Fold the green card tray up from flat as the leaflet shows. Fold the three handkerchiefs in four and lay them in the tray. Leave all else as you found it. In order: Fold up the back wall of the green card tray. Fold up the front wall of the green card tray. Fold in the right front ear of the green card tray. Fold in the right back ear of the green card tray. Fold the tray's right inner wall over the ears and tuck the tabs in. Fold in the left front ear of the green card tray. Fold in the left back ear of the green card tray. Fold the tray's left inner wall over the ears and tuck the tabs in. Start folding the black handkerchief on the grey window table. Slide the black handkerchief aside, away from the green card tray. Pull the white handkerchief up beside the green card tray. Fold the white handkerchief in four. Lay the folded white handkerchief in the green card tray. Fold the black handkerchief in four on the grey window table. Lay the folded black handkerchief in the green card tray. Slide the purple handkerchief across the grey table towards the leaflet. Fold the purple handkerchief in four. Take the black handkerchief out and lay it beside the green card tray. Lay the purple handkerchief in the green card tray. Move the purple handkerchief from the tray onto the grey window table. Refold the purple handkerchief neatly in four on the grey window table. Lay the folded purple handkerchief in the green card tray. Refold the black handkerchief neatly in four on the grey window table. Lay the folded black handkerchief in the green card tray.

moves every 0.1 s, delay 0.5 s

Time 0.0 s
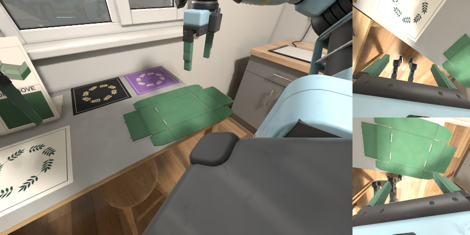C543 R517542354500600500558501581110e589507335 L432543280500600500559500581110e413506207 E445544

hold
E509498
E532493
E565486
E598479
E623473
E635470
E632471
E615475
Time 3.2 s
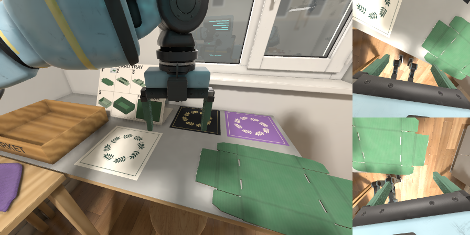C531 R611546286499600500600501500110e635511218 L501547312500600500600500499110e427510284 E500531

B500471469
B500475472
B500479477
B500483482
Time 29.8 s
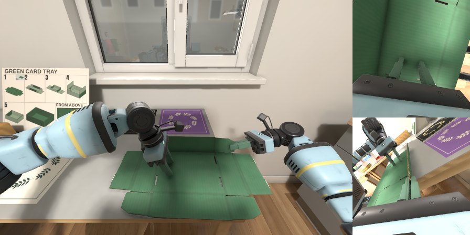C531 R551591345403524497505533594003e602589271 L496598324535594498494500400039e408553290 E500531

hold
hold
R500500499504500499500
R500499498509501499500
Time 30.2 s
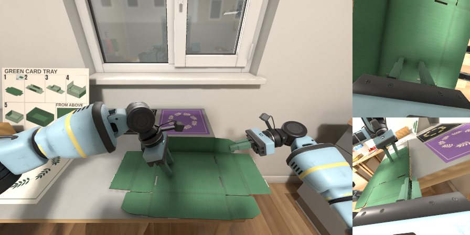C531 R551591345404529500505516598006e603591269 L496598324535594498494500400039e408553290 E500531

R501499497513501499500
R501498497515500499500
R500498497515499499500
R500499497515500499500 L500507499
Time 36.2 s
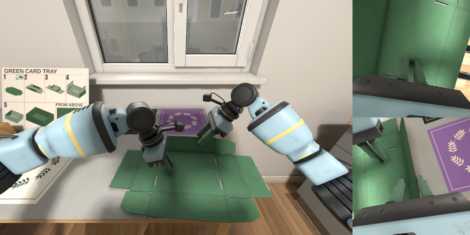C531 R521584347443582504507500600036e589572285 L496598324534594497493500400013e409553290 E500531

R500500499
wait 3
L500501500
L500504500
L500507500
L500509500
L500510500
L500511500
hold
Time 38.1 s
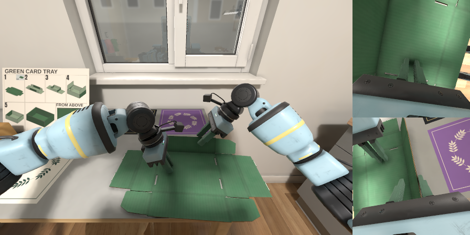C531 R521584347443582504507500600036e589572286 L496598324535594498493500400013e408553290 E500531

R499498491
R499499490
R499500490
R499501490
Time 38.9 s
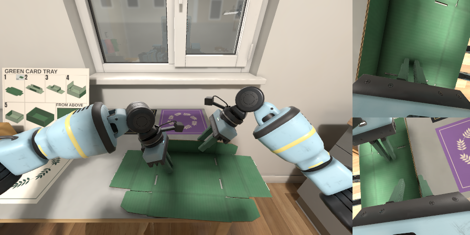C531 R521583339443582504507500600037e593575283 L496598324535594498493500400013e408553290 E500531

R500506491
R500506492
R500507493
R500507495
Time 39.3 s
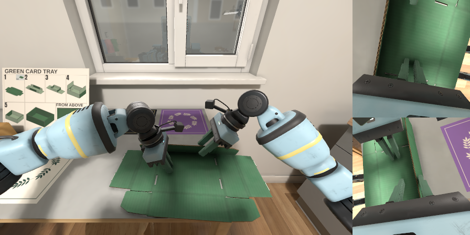C531 R521584334443582504507500600037e596577281 L496598324535594498493500400013e408553290 E500531

R500507495
R500508495
R500508496
R500508497
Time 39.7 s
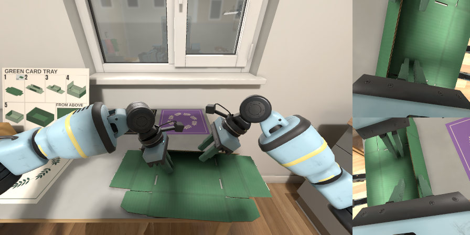C531 R520586330443582504507500600037e597579279 L496598324535594498493500400013e408553290 E500531

hold
hold
R500506498
hold
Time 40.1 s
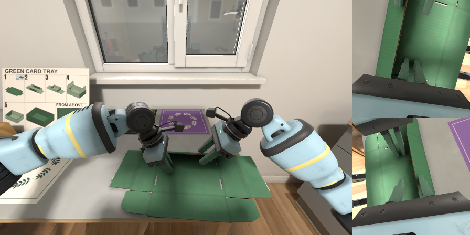C531 R520587329442582505507498600038e599581278 L496598324535594498493500400014e408553290 E500531

hold
hold
hold
hold
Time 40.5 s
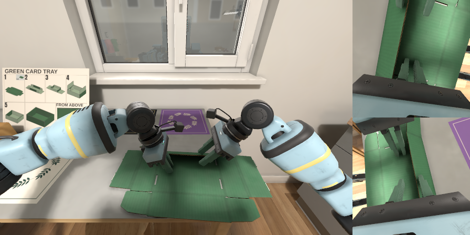C531 R520588328442581505507498600037e599581277 L496598324535594498493500400014e408553290 E500531

hold
R500503500
R500500502
R500497506
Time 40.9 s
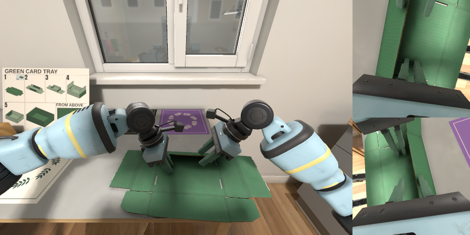C531 R520588328442582505507498600037e599581277 L496598324535594498493500400014e408553290 E500531

R500494509
R501493512
R501494513
R501496514
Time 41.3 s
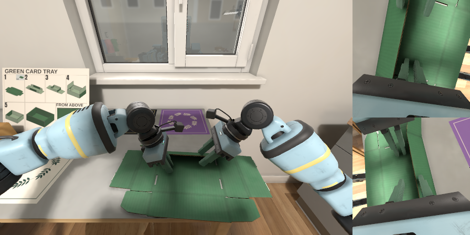C531 R520588328442582505507499600037e599581278 L496598324535594498493500400014e408553290 E500531

R501497515
R501499515
R501500514
R501501513
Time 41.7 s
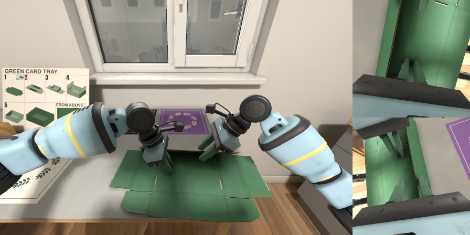C531 R520585331443582504507500600036e597579280 L496598324535594498493500400014e408553290 E500531

R501501511
R501495507
R503487504
R506481502
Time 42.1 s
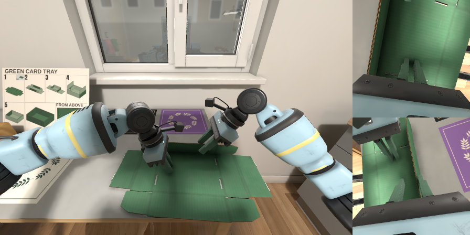C531 R521583337443582504506500600036e594576282 L496598324535594498493500400014e408553290 E500531

R507481501
R505487501
hold
L500512500
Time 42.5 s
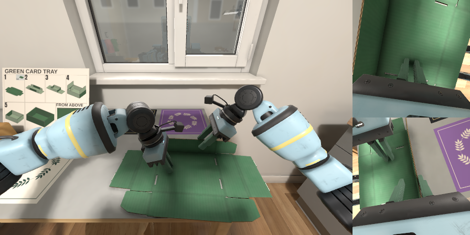C531 R521583341443582503506500600036e592574284 L496598324535594498493500400014e408553290 E500531

hold
hold
hold
hold
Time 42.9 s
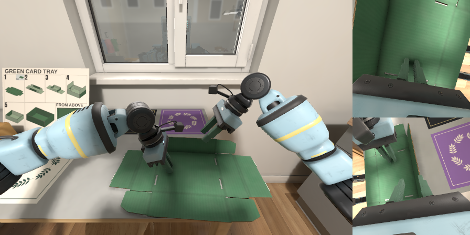C531 R524575341443582504507500600036e592570285 L496598324535594498493500400014e408553290 E500531

R500502502
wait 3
R505501498503499501500
R511501494507498502500
R519502490510497503500
R523501487512495504500
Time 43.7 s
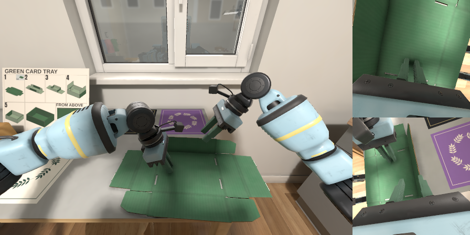C531 R524575342443582504507500600036e592570285 L496598324535594498493500400014e408553290 E500531

R526502486514495504500
R526502486514495504500
R525501486514495504500
R525501486514495504500
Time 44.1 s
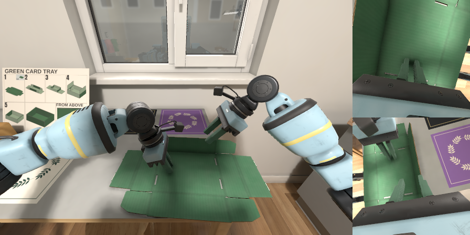C531 R526575340442581507505495600036e596572283 L496598324535594498493500400014e408553290 E500531

R526501485514495504500
R526501485514494504500e528506464
R526501485514494504500
R525501485514495504497
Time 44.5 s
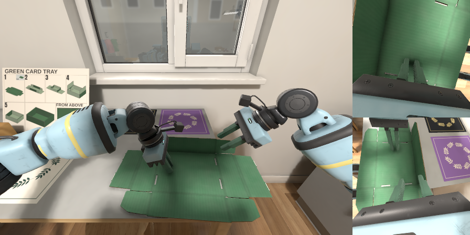C531 R538576333436574520499472596036e609579272 L496598324535594498493500400014e408553290 E500531

R525501485514495504497
R526501485514495504500
R525501484514495504500
R524501484514495504500
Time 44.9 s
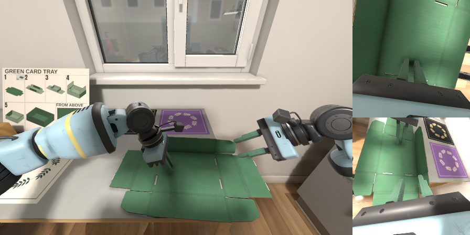C531 R549576326430564530493451587036e621583257 L496598324535594498493500400014e408554290 E500531

R521503484514494504500
R517506484513494504500
R511509483514495504500
R505512483514495504500
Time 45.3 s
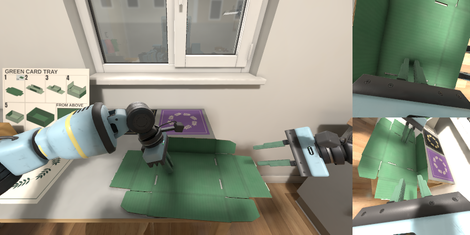C531 R560576319424552538491433574033e631585240 L496598324535594498493500400014e408554290 E500531

R500514482514495504500
R497516482514495504500
R496516481514495504500
R496516481514495504500
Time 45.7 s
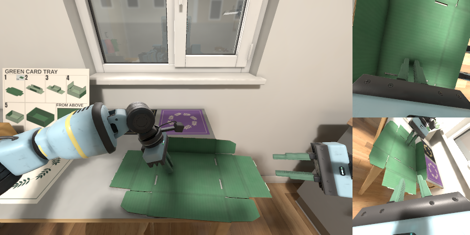C531 R568577311418539541490418557033e633589224 L496598324535594498493500400014e408554290 E500531

R496516481514494504500
R496516482514494504500
R495516483514495504500
R493516484513495504497
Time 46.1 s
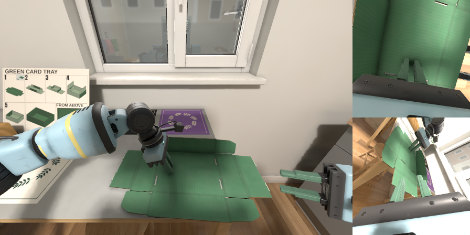C531 R569582304413526542492409540033e625602212 L496598324535594498493500400014e408554290 E500531

R486515488511495503500
R479514493508496502493
R470512501504498501500
R465510507501500500497
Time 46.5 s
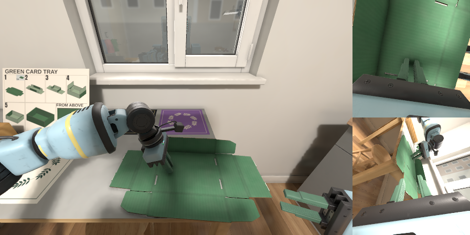C531 R567589294409510539496401516033e614612202 L496598324535594498493500400014e408554290 E500531

R468506509500500500500
R477502508
R487500505500500500500
hold
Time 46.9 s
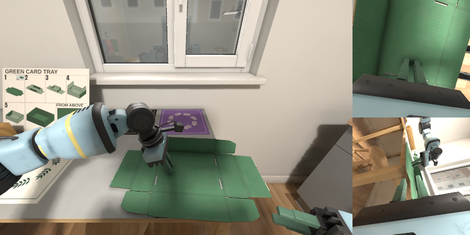C531 R561595290406501535500400501026e604619198 L496598324535594498493500400014e408554290 E500531

hold
hold
hold
R500501501500500500491
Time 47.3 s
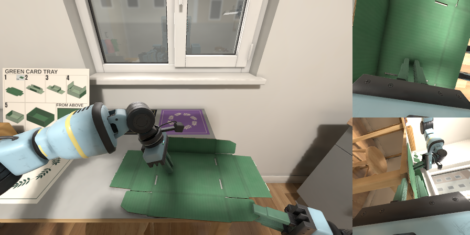C531 R548597293406500534500400500023e598622200 L496598324535594498493500400014e408554290 E500531

hold
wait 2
R500501501500500500494
hold
hold
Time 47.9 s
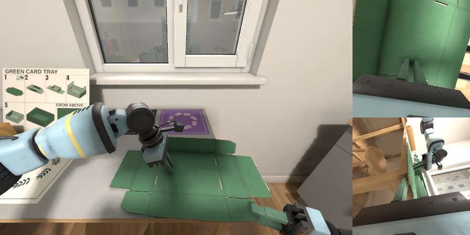C531 R547597293406500535500400500015e598622201 L496598324535594498493500400014e408554290 E500531

hold
hold
hold
R500500501495500500500
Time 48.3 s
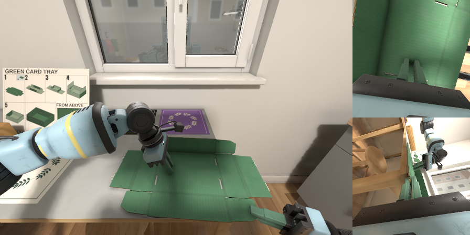C531 R547597293406500535500400499005e598622201 L496598324535594498493500400014e408554290 E500531

R501500501491500500500
R501500501488500501500
R500499501485500501500
R500498502483500501497
R500497502482500502500
R500497502481500502500
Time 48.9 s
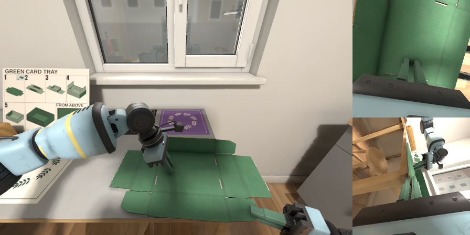C531 R547597293406501535500400504005e598622201 L496598324535594498493500400014e408554290 E500531

R500498501480500501505
R500499501480500500500
R500498502481500501500
R500497503481500501497
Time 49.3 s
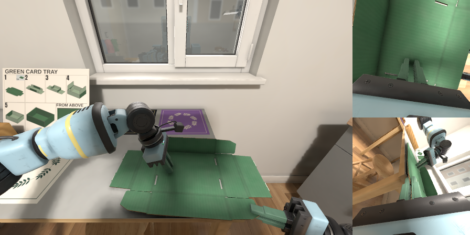C531 R548596293406507534501403523004e603620202 L496598324535594498493500400014e408554290 E500531

R500497503481500501500
R500499502481500501500
R500499502481499501503
R500499502480499501500e516486513
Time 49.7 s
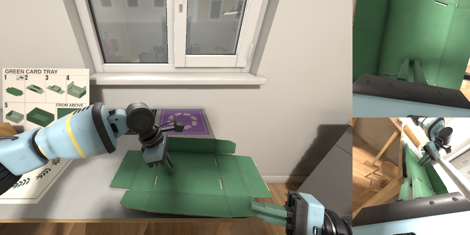C531 R548595293406514531504414551007e610616205 L496598324535594498493500400014e408554290 E500531

R500499502480499501500
R501499503481500501500
R501499503482500501500
R500499503483499500497
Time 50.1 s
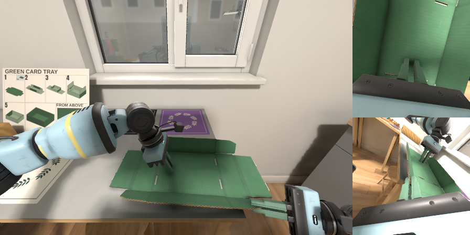C531 R548593294406519527506431572004e615612209 L496598324535594498493500400014e408554290 E500531

R500499503483499500505
R500500503483499501509
R500500503484499501500
R500500504484500501506
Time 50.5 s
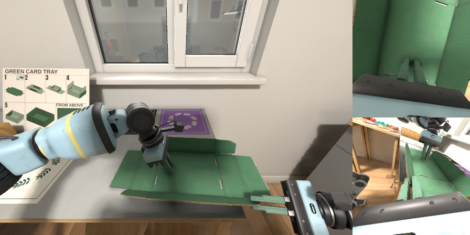C531 R548592295405523522507450586008e620607214 L496598324535594498493500400014e408554290 E500531

R500500504484500500500
R500500504484499500500
R500500504484499501500
R500501504484500501500
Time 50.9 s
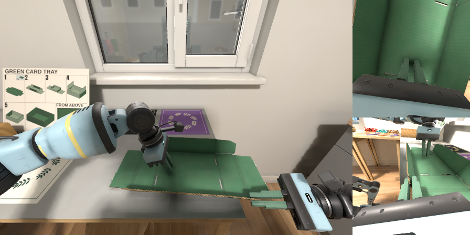C531 R548591296405526515508471596007e623604220 L496598324535594498493500400014e408554290 E500531

R500501503484500501500
R500502503483499501500
R500502504483499501500
R500502504484499501500
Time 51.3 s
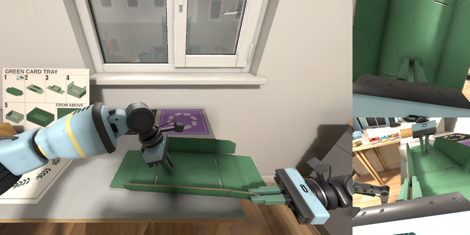C531 R548590298404527509508493599007e625601224 L496598324535594498493500400014e408554290 E500531

R500503503484499501500
R500503503484499501500
R500503503484499501500
R500504503483499501500e500496509
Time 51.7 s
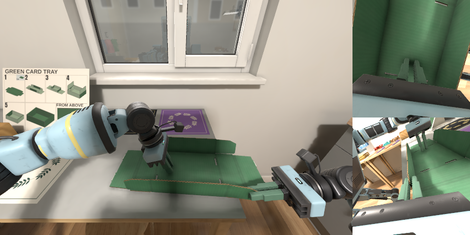C531 R548589300404527503508519598007e625599229 L496598324535594498493500400014e408554290 E500531

R500504503483499501500e500496509
R500505503484499501500
R500505502484499501500
R500505502483499501500
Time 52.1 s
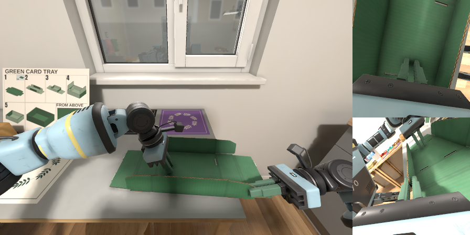C531 R548589301403525498508537593007e625598233 L496598324535594498493500400014e408554290 E500531

R500506501483499501500
R500505502484499501500
R500504502485498501500
R500503500490498501500
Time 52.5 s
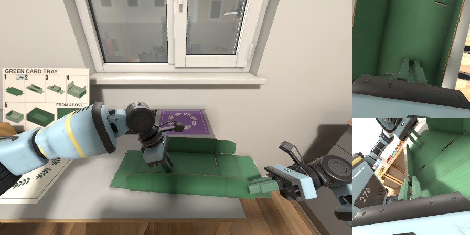C531 R548589303403522492507559580008e625596236 L496598324535594498493500400014e408554290 E500531

R500503499496499500500
hold
hold
R500501499502499500508
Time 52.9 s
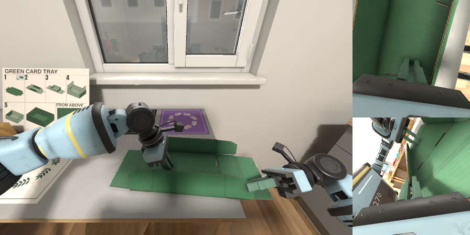C531 R549591305402518487505576565007e624596239 L496598324535594498493500400014e408554290 E500531

R500501498506499500510
R500500497510499499500 L499512501500499501500
R500500499513499499500
R500500500514500499500
R500500500514500499500
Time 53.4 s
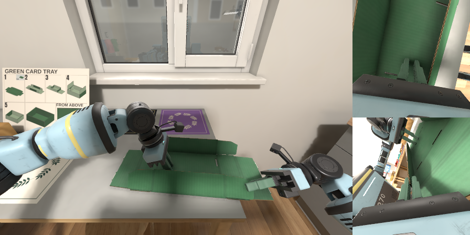C531 R549591305402517486505579561006e623596240 L496598324535594498493500400014e408554290 E500531

R500499499515500499500
R500500499515500499500e504499494
R500500499514500499500
R500500499514500499505
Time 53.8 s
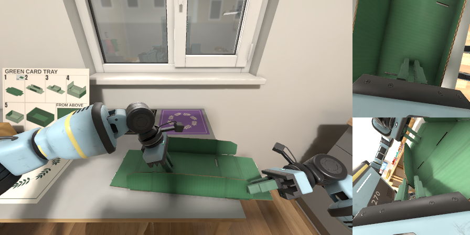C531 R548591304403520488505570571017e624597238 L496598324535594498493501400014e408554290 E500531

R500500498514500499500
R500500498514500499503
R499500498514500499500
R499500499515500499504
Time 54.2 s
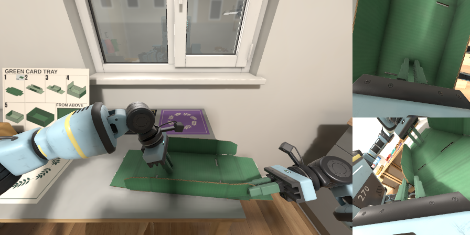C531 R548590303403523493506552585017e625597236 L496598324535594498493501400014e408554290 E500531

R500500498514500499500
R500500497514500499500
R500501498514500499500
R499502498514499499500
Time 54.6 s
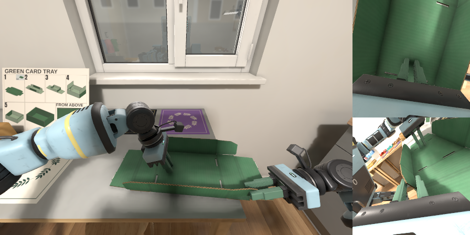C531 R548590301403526497507536593024e625597232 L496598324535594498493501400014e408553290 E500531

R500501498511499499500
R500501499508500500500
R500501500
R499501500501500500500
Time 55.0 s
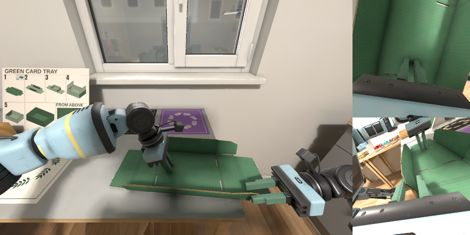C531 R548589300404528504508511599028e626599229 L496598324535594498493501400014e408553290 E500531

hold
hold
R509498500499500498500
R519495497499500496494
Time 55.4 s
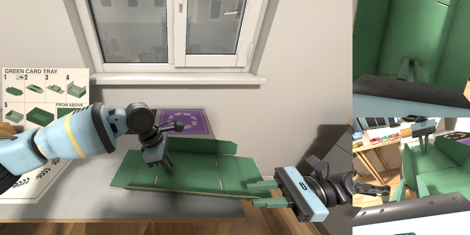C531 R548590299404527509507494600028e625601225 L496598324535594498493501400014e408553290 E500531

R524494493499501493500
R522494489497501490491
R514496486495500487500e520470493
R506499484495500486496
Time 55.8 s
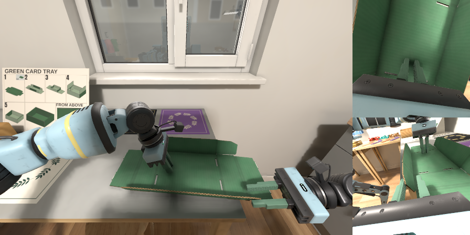C531 R548590298404527509507493599028e625601225 L496598324535594498493501400014e408553290 E500531

R498502488495500486500
R492504493496500485500
R488505498498500484500
R485507501498500484500
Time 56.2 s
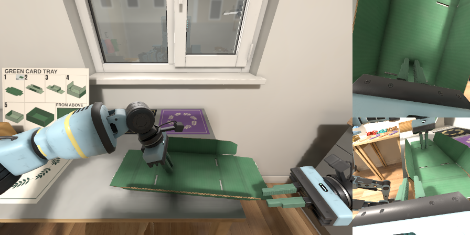C531 R557587295408537509508494600013e631593221 L496598324535594498494501400014e408553290 E500531

R484507503498500485500
R484507503499500485503
R484507502499500485503
R484507502499500485488
